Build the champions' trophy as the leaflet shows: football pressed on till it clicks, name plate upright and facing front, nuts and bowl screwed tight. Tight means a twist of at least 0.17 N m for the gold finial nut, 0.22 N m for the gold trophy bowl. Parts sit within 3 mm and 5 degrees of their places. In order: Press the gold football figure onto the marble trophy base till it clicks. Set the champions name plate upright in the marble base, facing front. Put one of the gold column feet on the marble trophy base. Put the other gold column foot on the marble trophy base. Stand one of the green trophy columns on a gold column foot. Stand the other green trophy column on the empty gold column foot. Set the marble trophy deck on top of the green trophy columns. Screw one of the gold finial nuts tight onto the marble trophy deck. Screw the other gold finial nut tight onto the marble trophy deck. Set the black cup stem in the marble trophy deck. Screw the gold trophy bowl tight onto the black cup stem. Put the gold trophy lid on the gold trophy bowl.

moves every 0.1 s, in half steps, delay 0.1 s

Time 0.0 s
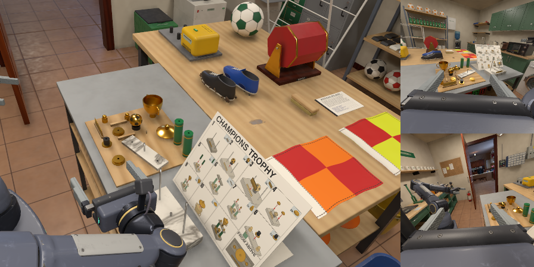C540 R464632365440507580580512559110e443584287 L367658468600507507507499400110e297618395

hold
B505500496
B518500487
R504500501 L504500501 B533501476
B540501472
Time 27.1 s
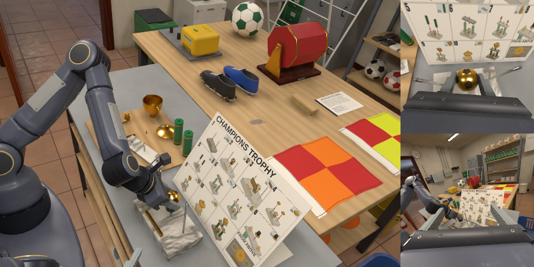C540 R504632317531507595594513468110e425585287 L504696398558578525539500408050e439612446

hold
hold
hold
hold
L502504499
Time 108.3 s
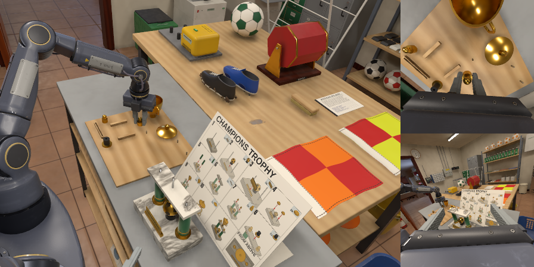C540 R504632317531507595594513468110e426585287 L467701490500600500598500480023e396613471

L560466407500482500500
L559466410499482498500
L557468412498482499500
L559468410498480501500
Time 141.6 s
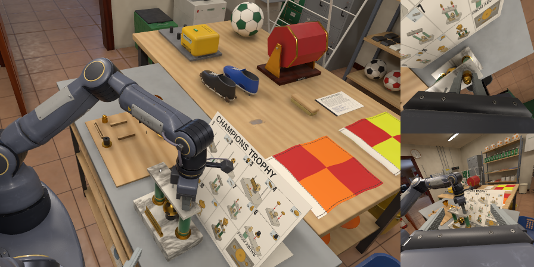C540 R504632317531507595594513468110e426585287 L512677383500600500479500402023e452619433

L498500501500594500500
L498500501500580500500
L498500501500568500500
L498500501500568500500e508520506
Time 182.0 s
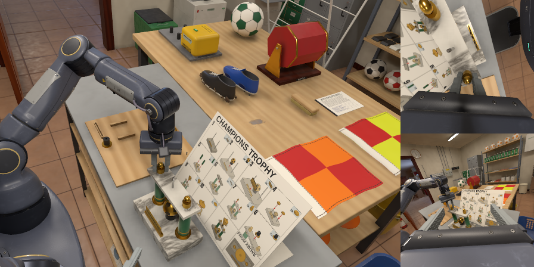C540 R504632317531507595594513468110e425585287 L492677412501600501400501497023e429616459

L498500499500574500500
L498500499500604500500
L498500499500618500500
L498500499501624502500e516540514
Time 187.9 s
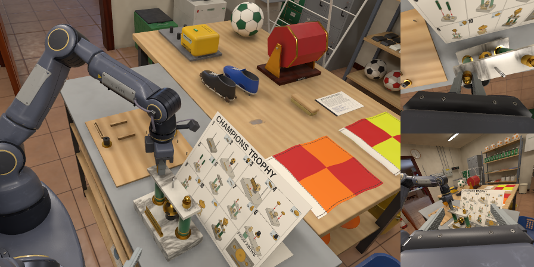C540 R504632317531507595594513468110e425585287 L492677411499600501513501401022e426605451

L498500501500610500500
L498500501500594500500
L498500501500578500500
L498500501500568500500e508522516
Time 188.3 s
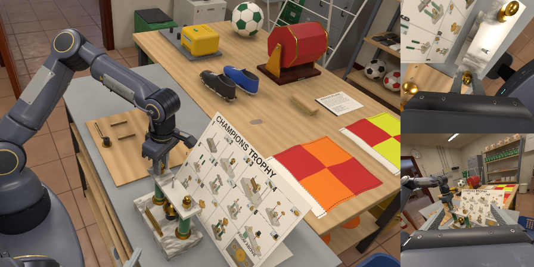C540 R504632317531507595594513468110e425585287 L492677411500600501441501419022e427610455

L498500501500568500500
L498498501500570500500
L498498501500564500500
L498498501500500500500
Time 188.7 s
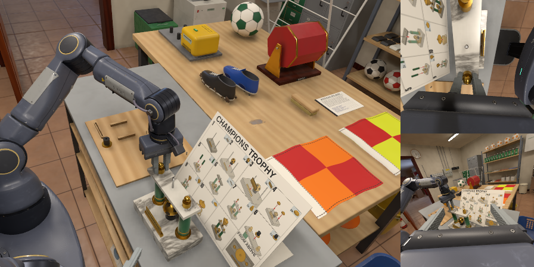C540 R504632317531507595594513468110e425585287 L492677411500600501409501458022e429614458

hold
hold
hold
hold
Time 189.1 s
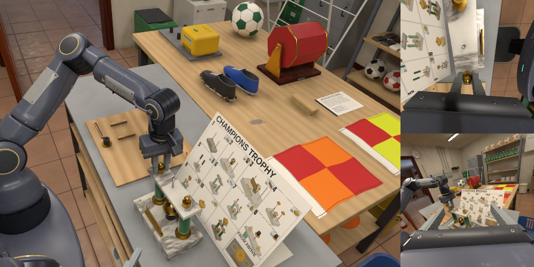C540 R504632317531507595594513468110e425585287 L492677411500600501409501458021e429614457

L498498501500500500500
L498498501500508500500
L498498501500516500500
L498498501500514500500
hold
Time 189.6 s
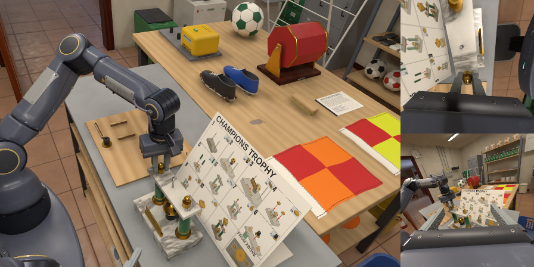C540 R504632317531507595594513468110e425585287 L492677411500600501407500464021e429614458

hold
L498498501500512500500
L498498501500524500500
L498498501500530500500
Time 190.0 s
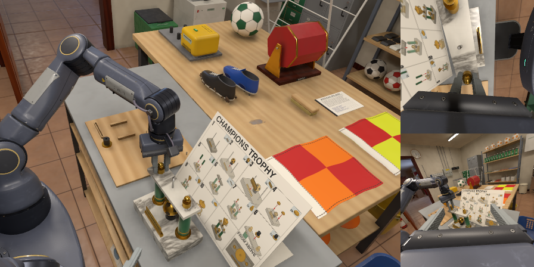C540 R504632317531507595594513468110e425585287 L492677411500600501405500470021e429615458

L498498501500528500500
L498498501500518500500
hold
hold
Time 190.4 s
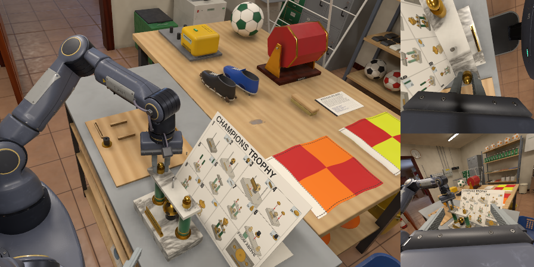C540 R504632317531507595594513468110e425585287 L492677411500600500401500485022e429616459

L498498501499510498500
L498498501499516498500
hold
L498498501500506500500
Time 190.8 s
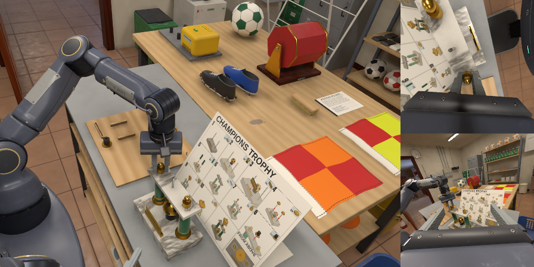C540 R504632317531507595594513468110e425585287 L492677411500600500400500491022e429616459

hold
hold
L498498501502502499514
hold
hold
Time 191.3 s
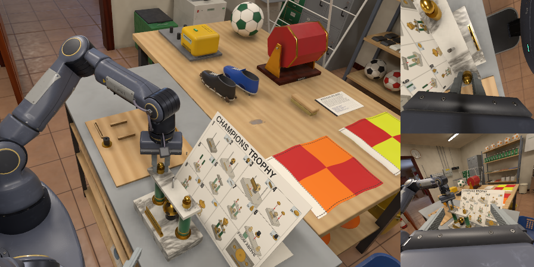C540 R504632317531507595594513468110e425585287 L492677411500600500400500492022e429616459

hold
hold
hold
hold
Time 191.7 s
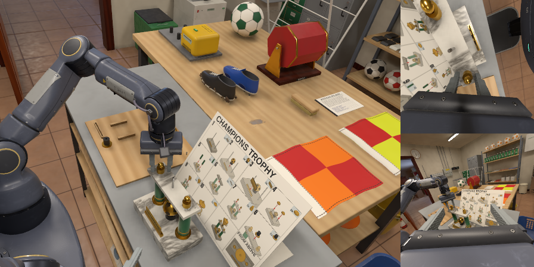C540 R504632317531507595594513468110e425585287 L492677412501600501400501492036e430616459

hold
L496480499
L496458499
L497440503498494499500
L495438514496484499508
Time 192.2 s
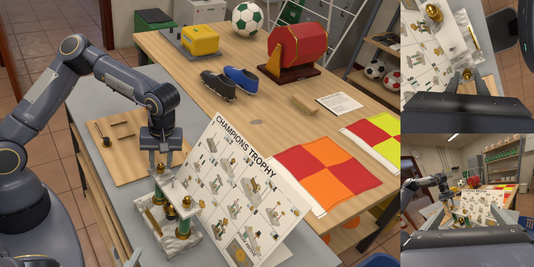C540 R504632317531507595594513468110e425585287 L492672411501600501400501492036e429615458

L488464540491458498500
L480496565487430497500e438492533
L478518580484414494500
L478530587485406490500
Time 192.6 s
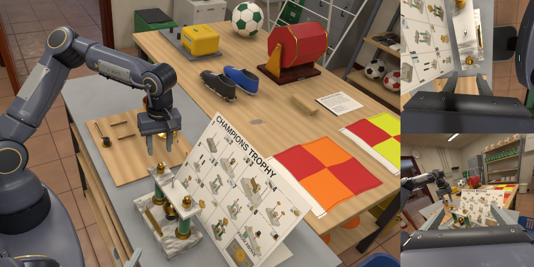C540 R504632317531507595594513468110e425585287 L489666421503600494410501457044e421611461

L475534585486406487500
L472534582488408485500
L467534579491406482500
L462536574493406483500
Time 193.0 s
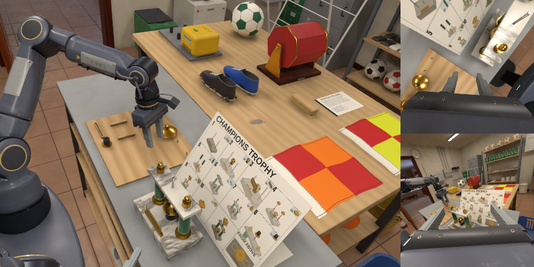C540 R504632317531507595594513468110e426585287 L485673439519598492457501410044e401608465

L454536568497408482500
L447538566501406481500
L437540558505406480500
L431540551506408482500
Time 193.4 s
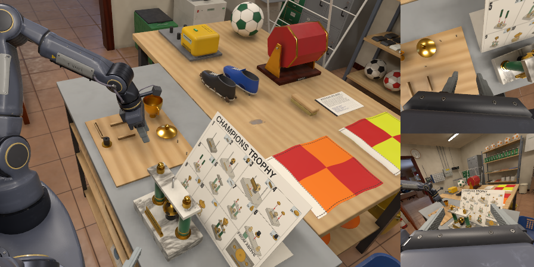C540 R504632317531507595594513468110e426585287 L475682453532594508523501403044e385598457

L426538547508410483500
L424536543511414487500e501470448
L420538542513414488500e513482470
L422536539514416490500
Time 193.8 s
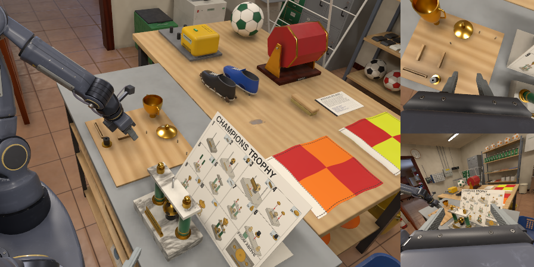C540 R504632317531507595594513468110e425585287 L460690463529589535577500436044e381590444

L420536540514416492500
L414538542517410495500
L419536536518416497500
L439528527515436500500
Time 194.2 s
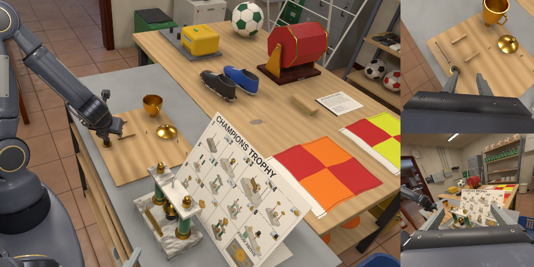C540 R504632317531507595594513468110e425585287 L442698471504583556600500492044e387591447

L461516517509460502500
L481506507504480501500
hold
hold
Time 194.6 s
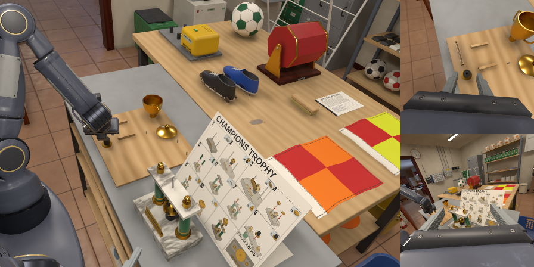C540 R504632317531507595594513468110e425585287 L436701475490580559598499517044e393594451

hold
hold
hold
L499500498
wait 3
L498518507
L497536513
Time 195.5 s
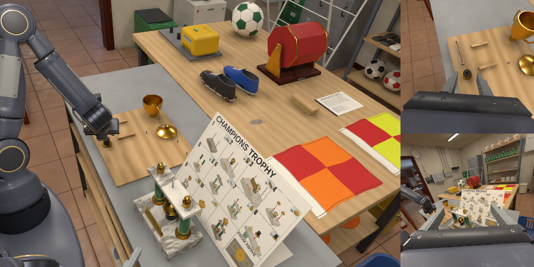C540 R504632317531507595594513468110e425585287 L436701474490580559598500517044e393594452

L496548518
L494548518
L494544518
L496534516500500500460
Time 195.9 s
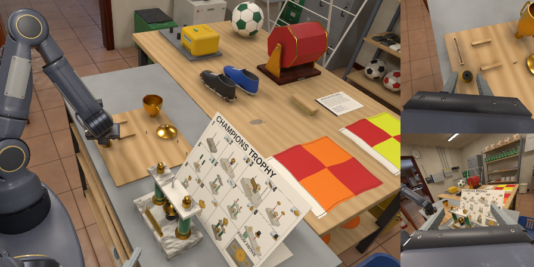C540 R504632317531507595594513468110e425585287 L435710478490580559598500517044e399600458

L498520509500500500460
L499508502500500500460
hold
hold
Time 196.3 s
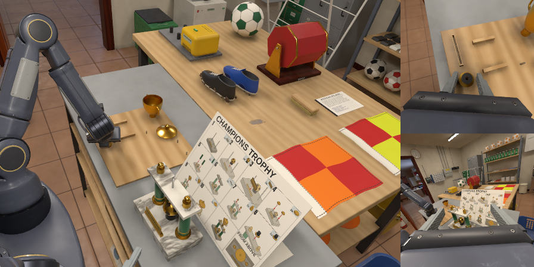C540 R504632317531507595594513468110e425585287 L435715480489580559598500517044e401603461

L498498499500500500467
hold
hold
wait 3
L499480498
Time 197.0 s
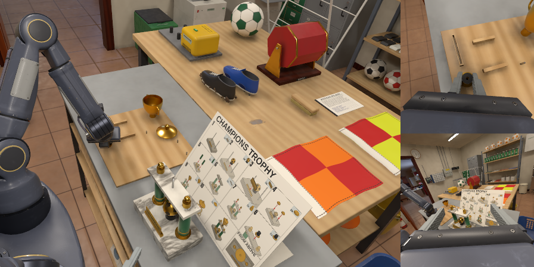C540 R504632317531507595594513468110e425585287 L435715480489580559598500517022e401603461

L502458493500504500500
L516446475500512500500
L533444452500522500500
L548442431500530500500e484472465
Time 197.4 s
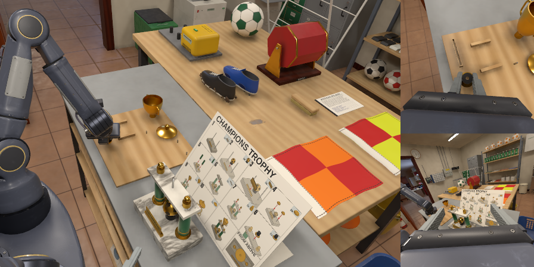C540 R504632317531507595594513468110e425585287 L436709478492580560599500514022e397598456

L555438419500536500500
L555440419500536500500
L556440417500536500500
L558440416500536500500
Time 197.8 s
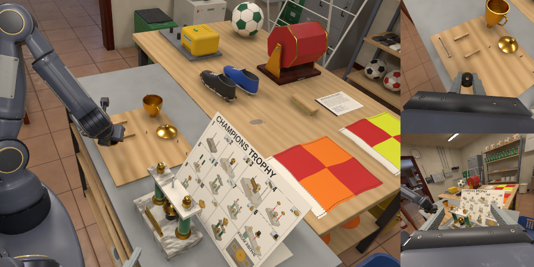C540 R504632317531507595594513468110e425585287 L447696462506580560599500490022e394592448

L560440414499538498500
L558440414498538499500
L558440414498538501500
L556442417500536500500
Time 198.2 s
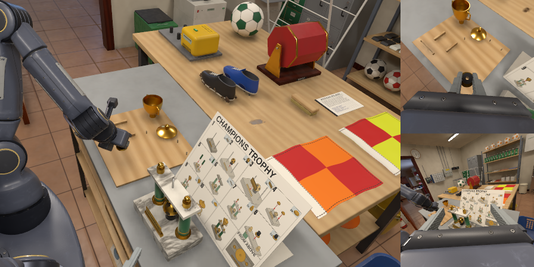C540 R504632317531507595594513468110e425585287 L459684444522580556593500464022e393589442

L558440414500538500500e514498496
L558440414500538500500
L558440414500538500500
L558442414499538498500
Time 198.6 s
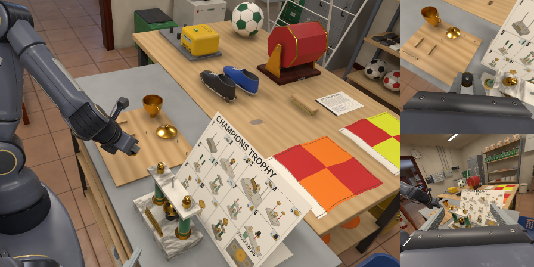C540 R504632317531507595594513468110e425585287 L471671426536580548580500440022e396588440

L560444416499538498500
L571454423500538500500
L582466428498540501500
L590484441498536499500e576528507
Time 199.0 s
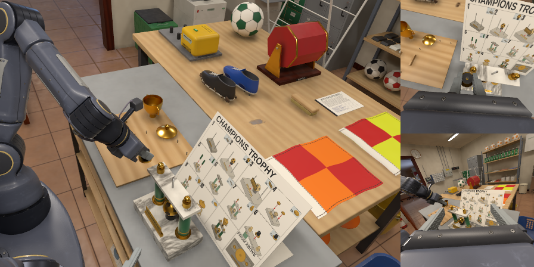C540 R504632317531507595594513468110e425585287 L485660409548580537560501420022e404589439

L590496451499534498500
L564514468499524498500
L535526484499514498500
L511520495
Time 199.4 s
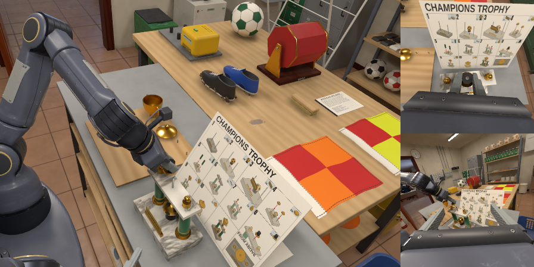C540 R504632317531507595594513468110e425585287 L502659398554580524541500409022e419594440

hold
L496500501
hold
hold
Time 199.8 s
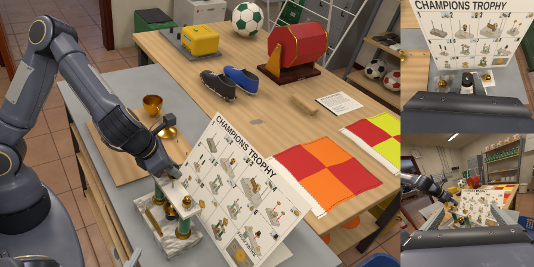C540 R504632317531507595594513468110e425585287 L504662397555580523539500408022e421596440

hold
hold
L497498503
hold
L496498501
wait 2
L496506501
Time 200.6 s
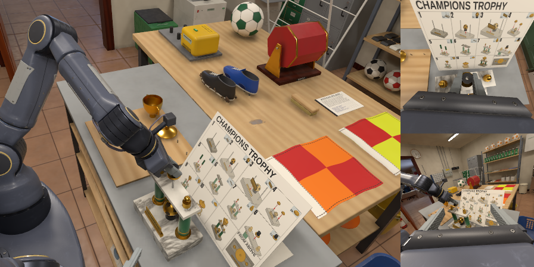C540 R504632317531507595594513468110e425585287 L504662398555580523539500408022e420595440

L496514501
L496518501
L498518501
L498516501
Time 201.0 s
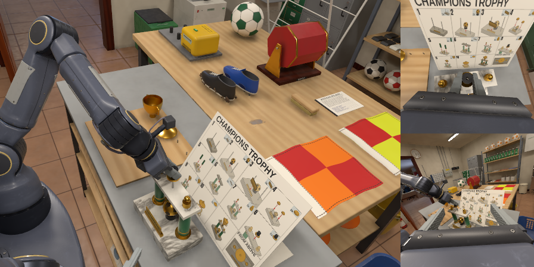C540 R504632317531507595594513468110e425585287 L503664398555580523539500408022e421596441

L498516501
L498514501
L498512501
L496508501
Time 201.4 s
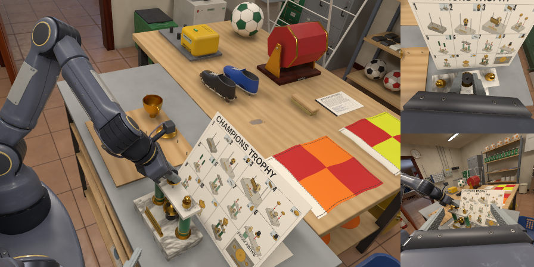C540 R504632317531507595594513468110e425585287 L504668398555580523539500408022e422597441

hold
hold
hold
L498514501
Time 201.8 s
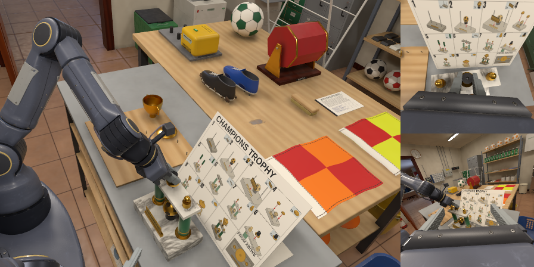C540 R504632317531507595594513468110e425585287 L503669398555580523539500408022e423597441

L498530501
L498534501
L498524501
L498512499
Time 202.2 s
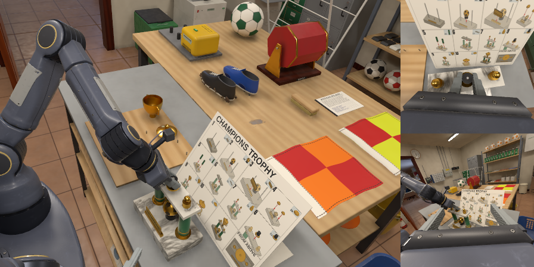C540 R504632317531507595594513468110e425585287 L504675398555580523539500408022e425598441

hold
L496502501
hold
L498498501500500500500
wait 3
L498498501500500500513
L498500501
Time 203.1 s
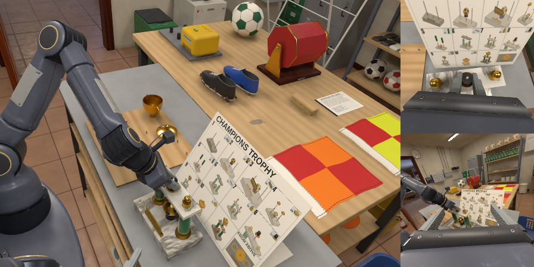C540 R504632317531507595594513468110e425585287 L504675398555580523539500408022e426598440

L496500501
hold
hold
hold
L491482498
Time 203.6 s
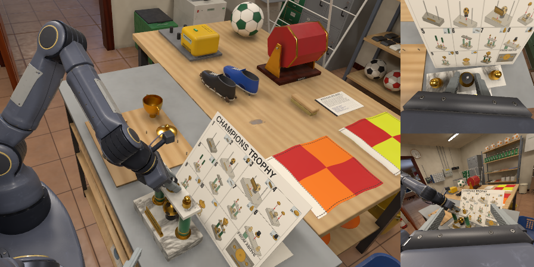C540 R504632317531507595594513468110e425585287 L503675398555580523539500408035e426598440

L484464494
L478446494
L474442503500496500540
L473450530497486505540
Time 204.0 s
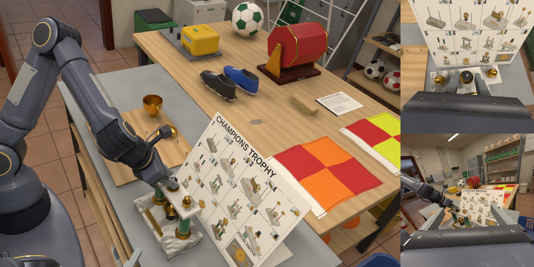C540 R504632317531507595594513468110e425585287 L501669397555580523539500408035e422596440

L472466559496478507540
L475486583494470510540
L476500595493466512540
L477508601493464512540e473504524
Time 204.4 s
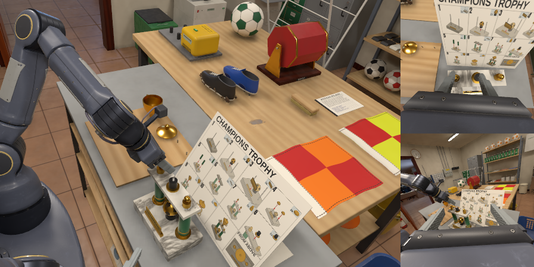C540 R504632317531507595594513468110e425585287 L496662407548583529551500414063e412593442

L477512601492464510500
L477516599492464508500
L478518595490464509500
L476520597490464509500
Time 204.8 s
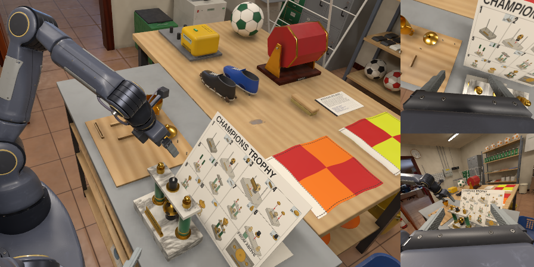C540 R504632317531507595594513468110e425585287 L492664428534588534571500430103e406593446

L478520597490464509500
L476520597489464507500
L476520597489464507500
L477518593489464505500
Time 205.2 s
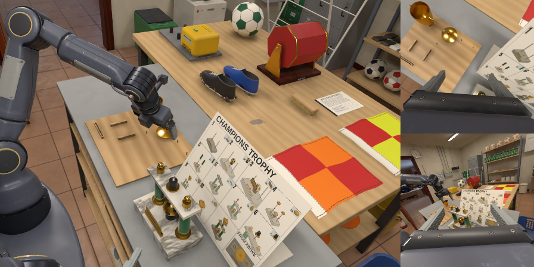C540 R504632317531507595594513468110e425585287 L487669448519592533587500451103e404595450

L478520595487464506500
L480520594486464504500e500524531
L479518592488466503500e502526532
L479518592488464501500
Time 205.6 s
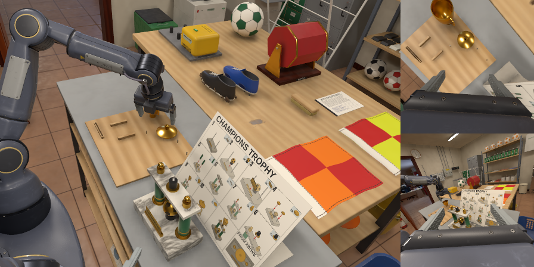C540 R504632317531507595594513468110e425585287 L483673468507596528597500475103e403599455

L480518590488464501500
L481520592488464501500
L481520592487466499500
L481518592487464497500
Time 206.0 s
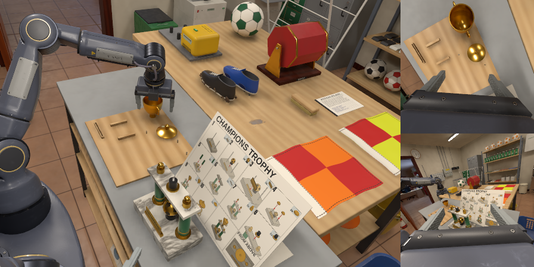C540 R504632317531507595594513468110e425585287 L480677487500598520600500501103e404605461

L480518594487464497500
L481518592489464497500
L482518590489466497500
L484516589489466497500
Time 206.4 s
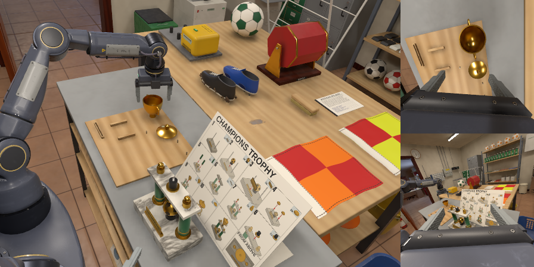C540 R504632317531507595594513468110e425585287 L476682507497600509596500527103e407613468

L485516585490468494500
L489514567493474496500
L491508546495482497500
L495504522498490499500
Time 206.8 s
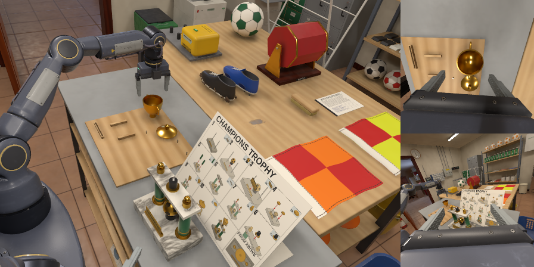C540 R504632317531507595594513468110e425585287 L473685524499600501588500547103e413625474

L498500507
hold
hold
hold
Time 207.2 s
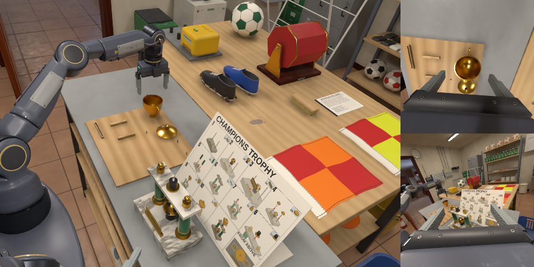C540 R504632317531507595594513468110e425585287 L473686527500600500586501551103e415628475

hold
L499496498
L501496496
hold
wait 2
